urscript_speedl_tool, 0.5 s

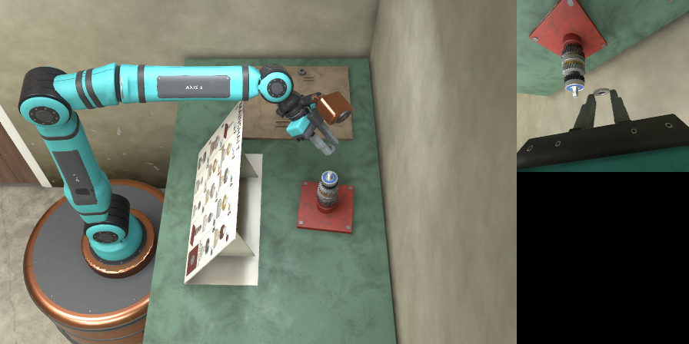R 142 1194 878, 63 69 -35, 49 0 87, 27. Base. Camera 1399, -3 83 56, 100 4 0

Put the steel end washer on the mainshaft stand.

speedl(in_tool([-0.029, -0.091, 0.040, 0.01, 0.01, 0.02]), a=5)
rq_move(254)
set_base([0.000, 0.000, 0.000])
